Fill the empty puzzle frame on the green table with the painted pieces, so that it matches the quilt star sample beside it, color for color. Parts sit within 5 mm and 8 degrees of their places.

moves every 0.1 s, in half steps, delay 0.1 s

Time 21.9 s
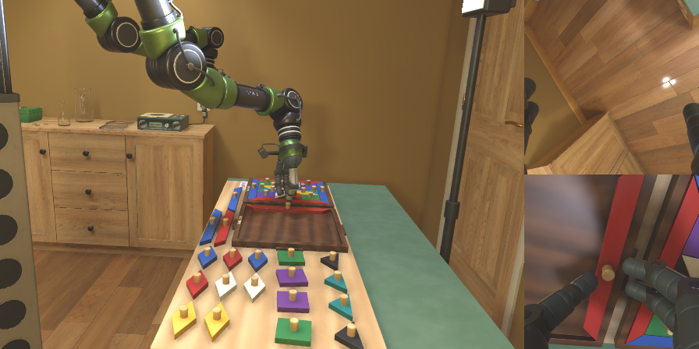C515 R520587540497599511469488594023t500479646i512519647m488520647e454506496 L463543665534588534438548438126t500575645i512426647m488426647e394488596

R423488549500428500500i500501500
R409496558500416500500
R406498561500412500500
R406498563500412500500
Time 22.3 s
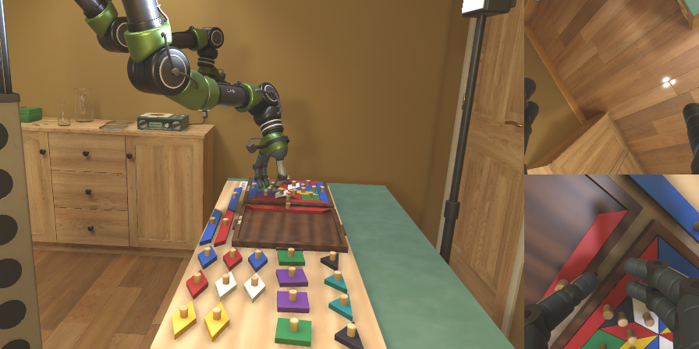C515 R506585549493599508432489572024t500479646i512520646m488520647e445509493 L463543665534588534438548438126t500575645i512426647m488426647e394488596

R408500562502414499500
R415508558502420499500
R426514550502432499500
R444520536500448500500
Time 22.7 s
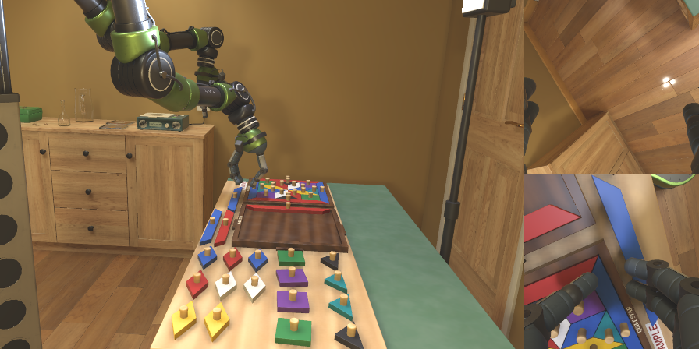C515 R491586560490599503405490529024t500479646i512520646m488520647e438510490 L462543665534588534438548438126t500575645i512426647m488426647e394488596

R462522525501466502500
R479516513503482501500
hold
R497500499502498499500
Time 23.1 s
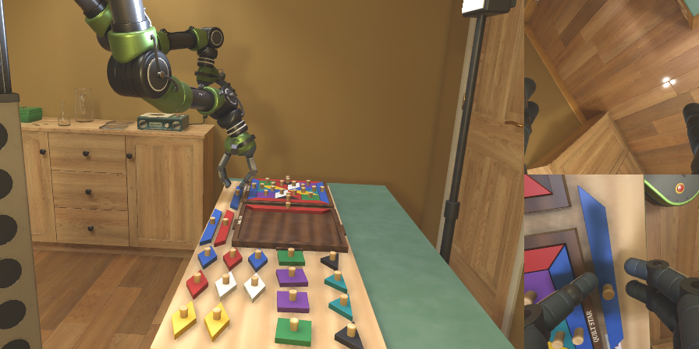C515 R484590565489599501401489509024t500479646i512520646m488520647e436511490 L463543665534588534438548438126t500575645i512426647m488426647e394488596

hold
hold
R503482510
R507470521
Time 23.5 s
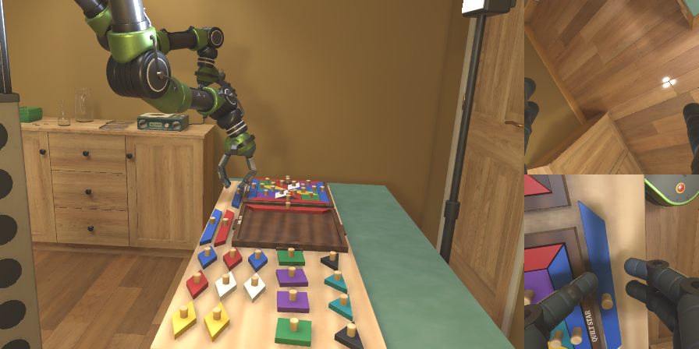C515 R484590565490599501401490508024t500479646i512520646m488520647e435511490 L463543665534588534438548438126t500575645i512426647m488426647e394488596

R510476539
R510498547
R509516541
R508520531
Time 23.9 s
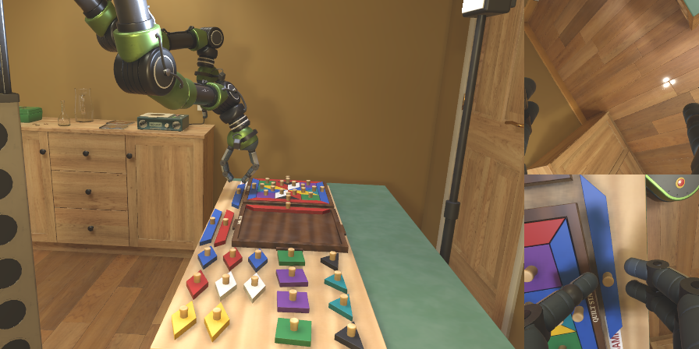C515 R486587572490599501401490508024t500479646i512520646m488520647e438509495 L462543665534588534438548438126t500575645i512426647m488426647e394488596

R505514515
hold
hold
hold
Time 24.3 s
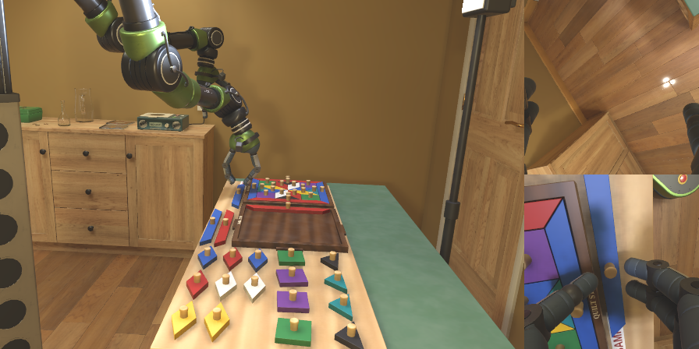C515 R487590575490599501401490508024t500479646i512520646m488520647e440508500 L463543665534588534438548438126t500575645i512426647m488426647e394488596

hold
R499516498t500505500i500496500m500494499
R499532498i500495500
R499538498t500506500m500494500
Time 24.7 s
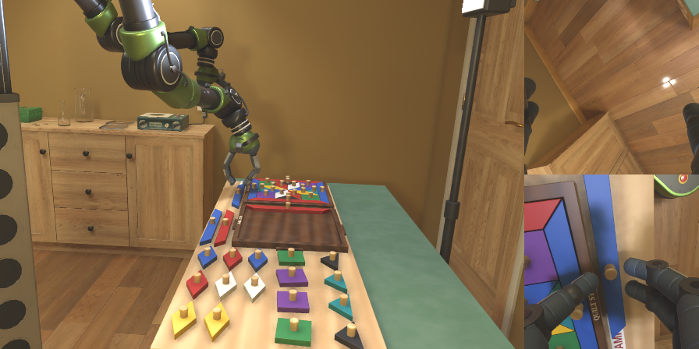C515 R487591575490599501401490508020t500481646i512518647m488518647e440508500 L462543665534588534438548438126t500575645i512426647m488426647e394488596

R499530498500500500500t500506500i500495500m500495500
Rt500506500i500495500m500495500
R499506496t500505500i500495500m500494500
Rt500499500i500495500m500499500
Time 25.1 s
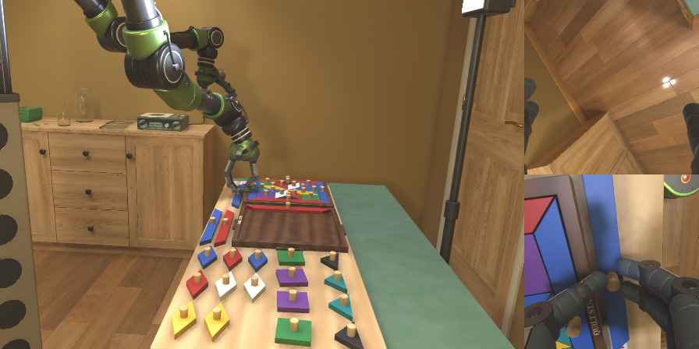C515 R487596575490599501401489508008t500488646i512513647m488513647e441507502 L462543665534588534438548438126t500575645i512426647m488426647e394488596

Ri500495500
Ri500495500
Ri500495500m500499499
Rt500503499i500499499m500495498
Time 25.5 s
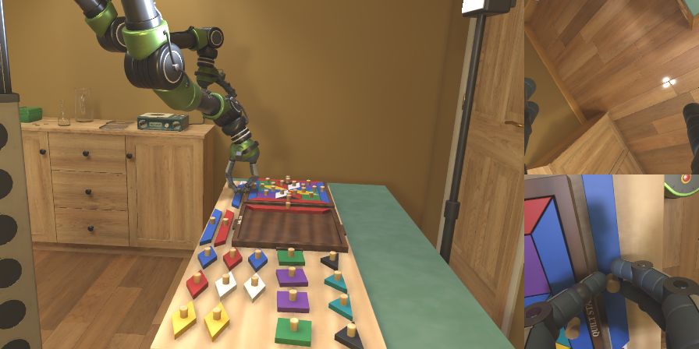C515 R487596575490599501401490508006t500487645i512507647m488513648e441507502 L462543665534588534438548438126t500575645i512426647m488426647e394488596

Rt500505498i500499498m500493497
Rm500494498
hold
hold
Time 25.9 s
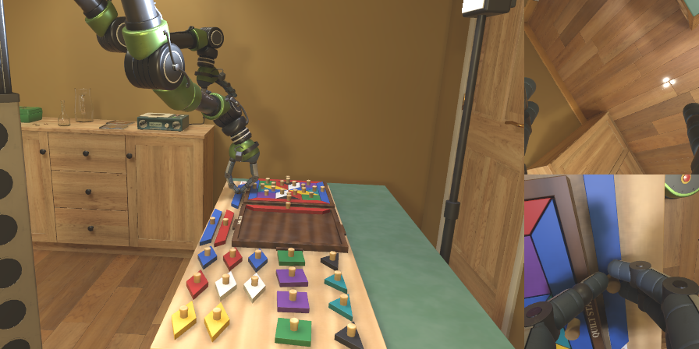C515 R487596575490599501401489508003t500489645i512505645m488512647e441507502 L463543665534588534438548438126t500575645i512426647m488426647e394488596

R499486498
R499474498
R499460498
R501452497
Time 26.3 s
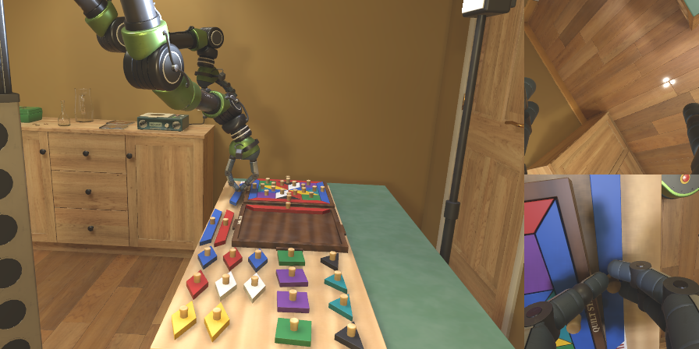C515 R487594575490599501401490508003t500489645i512505645m488512647e441507501 L463543665534588534438548438126t500575645i512426647m488426647e394488596

R512446486
R529446466
R558460436
R585478409
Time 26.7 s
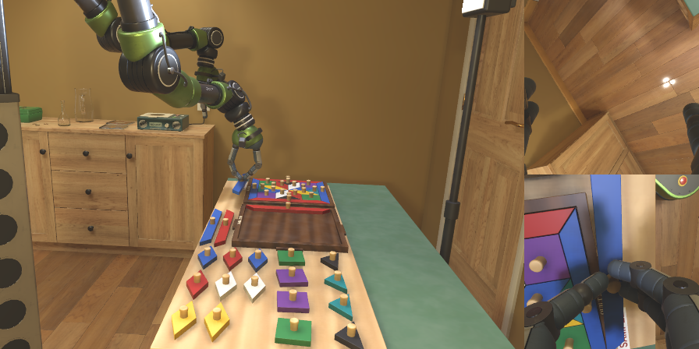C515 R490585571490599501401490508003t500489645i512505645m488512647e440509497 L462543665534588534438548438126t500575645i512426647m488426647e394488596

R600494391
R605498388
R605498388
R603500388
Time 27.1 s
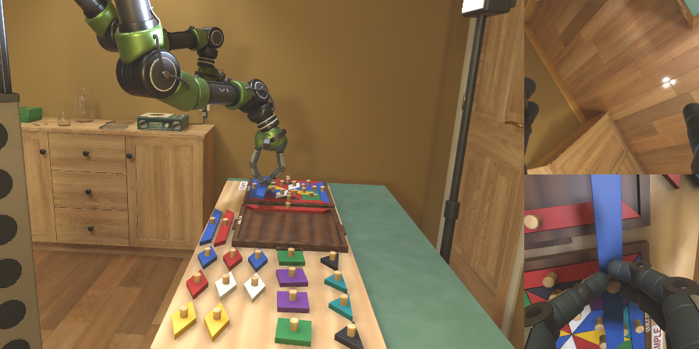C515 R508583553489599501401489508003t500489645i512505645m488512647e440510489 L463543665534588534438548438126t500575645i512426647m488426647e394488596

R603500388
R603498388
R605498388499498498500
R603500388
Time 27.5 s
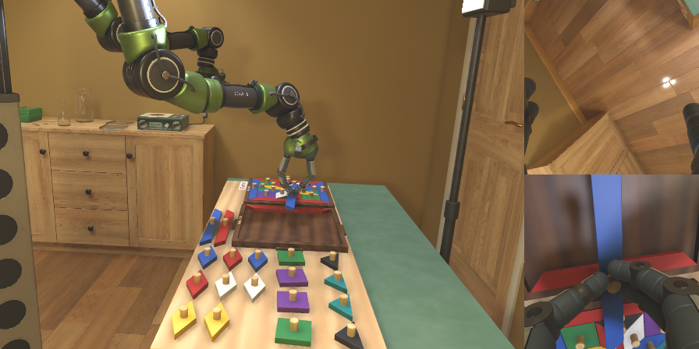C515 R527583532489599501401489508003t500489645i512505645m488512647e444510485 L463543665534588534438548438126t500575645i512426647m488426647e394488596

R594506397
R581512412
R559520433
R540522454
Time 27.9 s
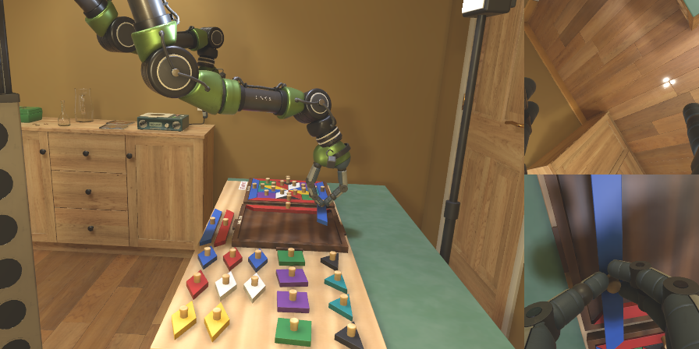C515 R543585515489599501401489507003t500489645i512505645m488512647e452509483 L463543665534588534438548438126t500575645i512426647m488426647e394488596

R520522477
R505520490
R499512498
hold
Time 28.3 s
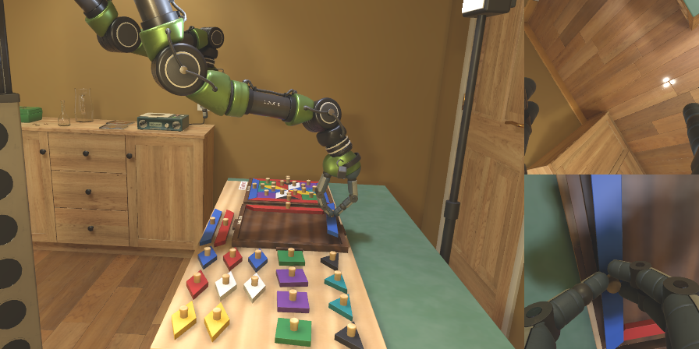C515 R547589510489599501401489507003t500489645i512505645m488512647e457507483 L463543665534588534438548438126t500575645i512426647m488426647e394488596

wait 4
R498498501
hold
hold
R498500501500496500500
R501500502503488501500
